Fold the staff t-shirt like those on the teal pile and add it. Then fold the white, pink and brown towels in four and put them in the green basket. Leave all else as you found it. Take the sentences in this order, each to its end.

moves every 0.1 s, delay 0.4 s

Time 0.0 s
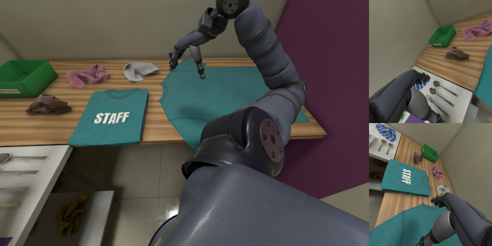C550 R503568365500600500413500549096t515488623i521606624m504606625r487607622l472604602e582573340 L377563305500600500587500451096t515512623i521394624m504394625r487393622l472396602e394547219 E439550

hold
E507500
E526500
E554499
E586499
E615499
E639499
E655498
E663498
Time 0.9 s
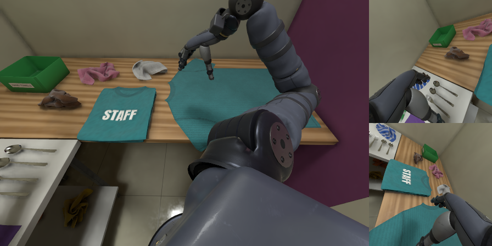C550 R521568364500600500420500560096t515488623i521606624m504606625r487607622l472604602e595573329 L388563321500600500580500440096t515512623i521394624m504394625r487393622l472396602e393547233 E447550

E663498
E655498
E638498
E614499
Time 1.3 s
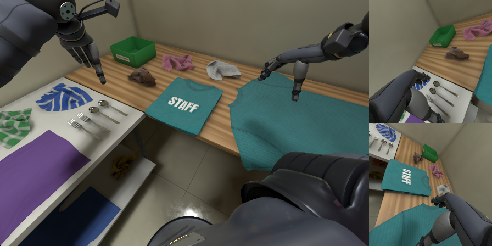C550 R591568330500600500467500594096t515488623i521606624m504606625r487607622l472604602e633573260 L456563369500600500533500406096t515512623i521394624m504394625r487393622l472396602e411547293 E481549

E584499
E551500
hold
hold
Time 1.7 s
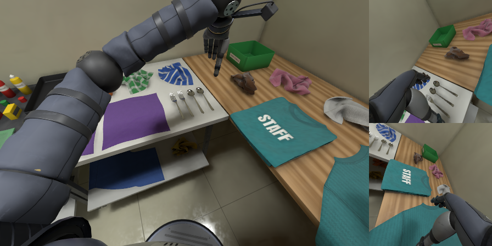C549 R632568256500600500531500595096t515488623i521606624m504606625r487607622l472604602e622574174 L548564368500600500469500405096t515512623i521394624m504394625r487393622l472396602e466547335 E518549

hold
hold
hold
hold
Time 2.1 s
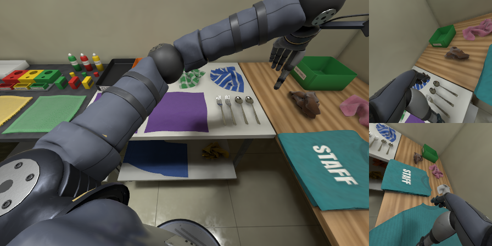C549 R633568225500600500552500585096t515488623i521606624m504606625r487607622l472604602e606574148 L578564353500600500448500415096t515512623i521394624m504394625r487393622l472396602e491547340 E531549

E499500
E490498
E471496
E444493
E416490
E390487
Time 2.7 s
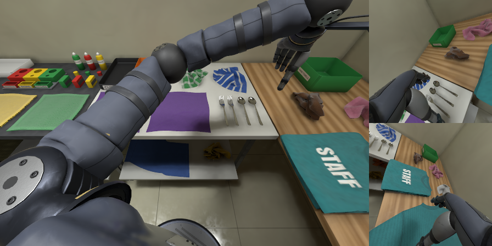C549 R633568225500600500552500585096t515488623i521606624m504606625r487607622l472604602e606574148 L578564353500600500448500415096t515512623i521394624m504394625r487393622l472396602e491547340 E531549

E367484
E349481
E335480
E328479
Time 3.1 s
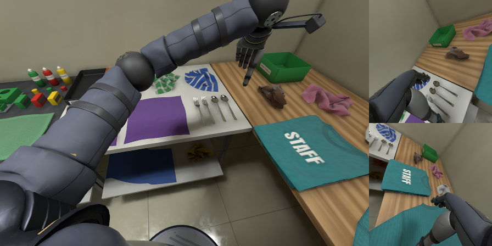C547 R631569257500600500530500595096t515488623i521606624m504606625r487607622l472604602e623574176 L546564368500600500470500405096t515512623i521394624m504394625r487393622l472396602e465547334 E517547

E327479
E332479
E342481
E359483
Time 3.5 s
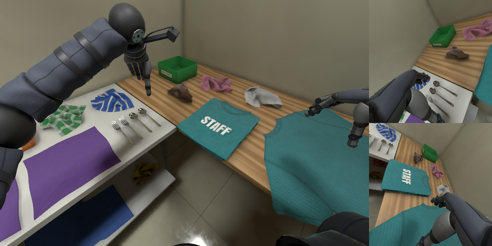C542 R580570338500600500457500591096t515488623i521606624m504606625r487607622l472604602e629576272 L442566362500600500543500410096t515512623i521394624m504394625r487393622l472396602e405549282 E475542

E380486
E406488
E435492
E463495
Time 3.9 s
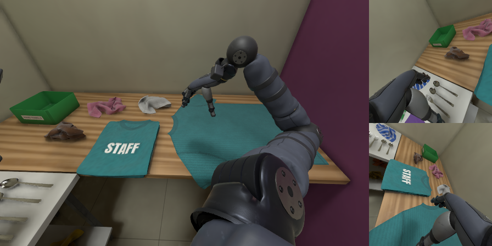C537 R493572363500600500409500542096t515488623i521606624m504606625r487607622l472604602e573577344 L372567293500600500591500458096t515512623i521394624m504394625r487393622l472396602e395551208 E435537

hold
hold
hold
hold
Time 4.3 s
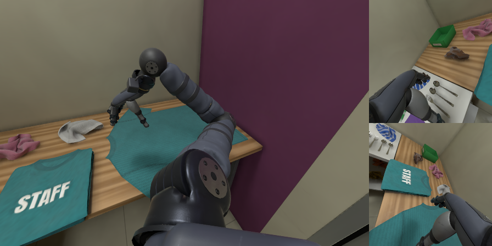C535 R449573353500600500400500510096t515488623i521606624m504606625r487607622l472604602e531578362 L358568247500600500600500491096t515512623i521394624m504394625r487393622l472396602e408552174 E415535

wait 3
R500496500e500496500 L500496500e500496500
R500490500e500490500 L500490500e500490500
R500484500e500484500 L500484500e500484500
R501480499e500480500 L501480499e500479500
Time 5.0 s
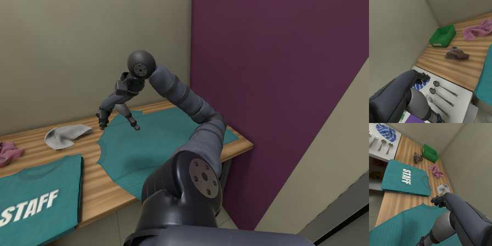C535 R447573351500600500400500507096t515488623i521606624m504606625r487607622l472604602e528578362 L358568244500600500600500493096t515512623i521394624m504394625r487393622l472396602e410552172 E414534

R500475499e498476501 L500475499e500476500
R500474500e498475501 L500474500e500475501
R500476500e499476501 L500475500e500476501
R501479500e499479500 L500478500e500479500
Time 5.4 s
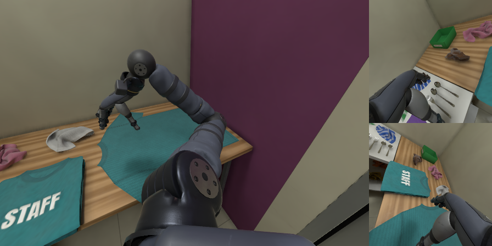C535 R447572351500600500400500507096t515488623i521606624m504606625r487607622l472604602e528578362 L358568244500600500600500493096t515512623i521394624m504394625r487393622l472396602e410551172 E414534

R500479500e500479500 L500479500e500479500
R500479500e501478500 L500480500e500478499
R500480500e500479500 L501480499e500479499
R500480500e500480500 L500479499e500480500
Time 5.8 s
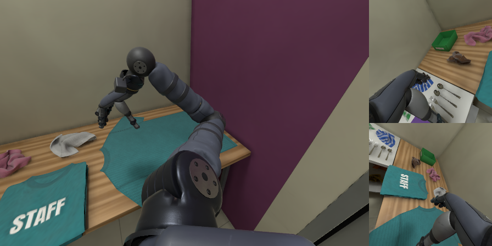C535 R447571351500600500400500507096t515488623i521606624m504606625r487607622l472604602e527577363 L358566244500600500600500493096t515512623i521394624m504394625r487393622l472396602e410551172 E414534

R500480500e500479500 L500480500e500480500
R500481500e500480500 L500481500e500480500
R500481500e500481500 L500482500e500481500
R500481499e500481500 L500482500e500481500
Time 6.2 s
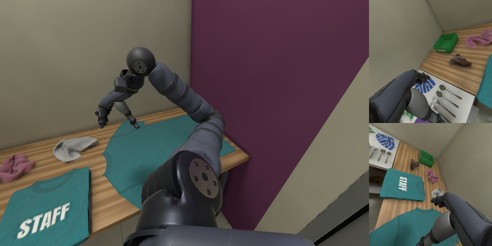C535 R447571351500600500400500507096t515488623i521606624m504606625r487607622l472604602e527577363 L358566243500600500600500493096t515512623i521394624m504394625r487393622l472396602e410551172 E414534

R500481499e501481500 L500482500e500481500
R500481500e501481500 L500481500e500480500
R501484500e502482499 L500483500e500482499
R501489500e504485497 L501488500e500485498
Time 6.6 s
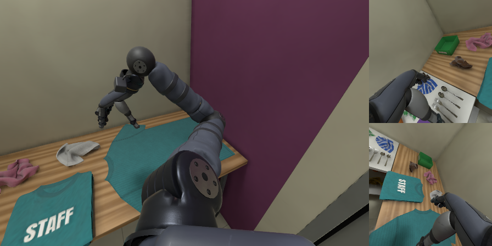C535 R447571351500600500400500507096t515488623i521606624m504606625r487607622l472604602e527577363 L358567244500600500600500493096t515512623i521394624m504394625r487393622l472396602e410551172 E414534

R500495500e503492498 L501495499
hold
hold
hold
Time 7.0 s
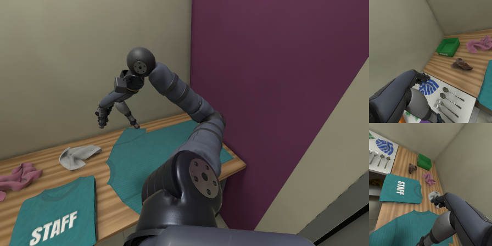C535 R447572351500600500400500507096t515488623i521606624m504606625r487607622l472604602e528578362 L358568244500600500600500493096t515512623i521394624m504394625r487393622l472396602e410551172 E414534

hold
R495503496t500502501i500498501m500498500r500498500l500498501 L504504495t500498501i500502501m500502500r500503500l500502501
R489506493500501500500t500510501i500490501m500489500r500489500l500492504 L508510490t500490501i500510501m500511500r500511500l500508504
R484509491t500511501i500489501m500488500r500488500l500492504 L510514486500501500500t500489501i500511501m500512500r500512500l500508504
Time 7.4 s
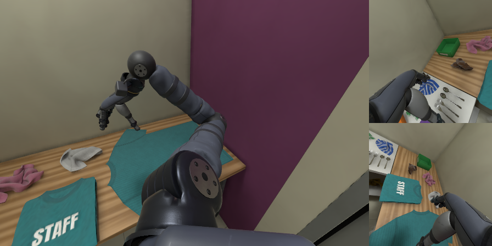C535 R447573351500600500400500507096t515488623i521606624m504606625r487607622l472604602e528578362 L358569243500600500600500493096t515512623i521394624m504394625r487393622l472396602e410552172 E414534

R482511490500501500500t500513500i500488500m500488500r500489500e490500504 L512515484t500487500i500512500m500512500r500512500
R481513489500501500500t500512500i500489500m500488500r500488500l501495503 L514517483t500488500i500511500m500512500r500512500l501505503
R479513489500502501500t500513500i500488500m500488500r500488500l501488503 L515519482t500487500i500512500m500512500r500512500l501512503
R478515488t500507500i500489500m500489500r500488500l500491503e488495504 L517521480500501500500t500493500i500511500m500511500r500511500l500509503
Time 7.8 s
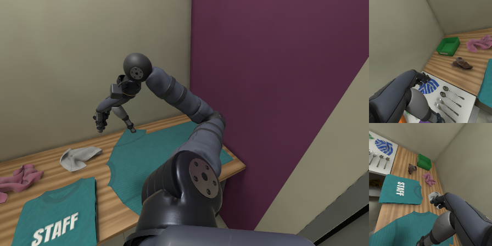C535 R444575350500600500400500508090t515494624i521599626m504600625r488600622l472599605e527578362 L360571241500600500600500492090t515506624i521401626m504400625r488400622l472400605e409554169 E414534

R478517487500502500500t500506500i500496500m500495500r500495500l500492501e485494504 L518522478t500494500i500504500m500505500r500505500l500508501
R477519486t500501500m500500499r500497500l499499499 L519524476500501499500t499500500m500500499r500503500l499501499
R477520486500502500500t500511499i500496499m500498499l499499498 L520526475500501499500t500490499i500504499m500502499l499501498
R477522487500502501500t500502500i500498500m500498500l499506498 L521526475500502499500t500498500i500502500m500502500l499494498
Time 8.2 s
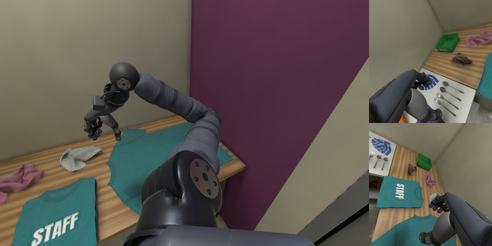C535 R434581344500600500401500510057t515510624i521582626m504583625r488583622l473585610e522575365 L368580232499600500600500491057t515490624i521418626m504417625r488417622l473415610e411561157 E414534

R478523487500502501500t500508499i500495499m500497500l499500498 L521526475t501491499i500505499m500503500l499500498
R480524487500502500500t500497501i500501501m500499501l500500499 L522527474500501500500t500502501i500499501m500501501l500500499
R481524488500502500500t500497500i500501500 L522527474500501500500t500502500i500499500e519512468
R483525487 L522527474
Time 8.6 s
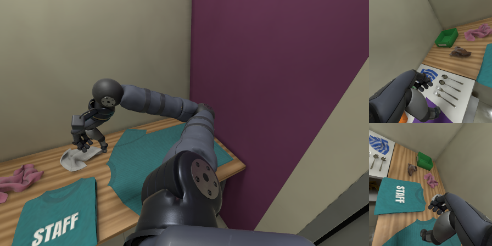C535 R424590339500600500401500513047t515517624i521579625m504580625r488580622l473582610e516571367 L376591222500600500599500489048t515483624i521421625m504420625r488420622l473418610e416569144 E414534

R486525485 L522527474500501499500t500502500
R489525482 L521526475
R492526479 L520525475499501500500
R495525477 L519525476499502500500
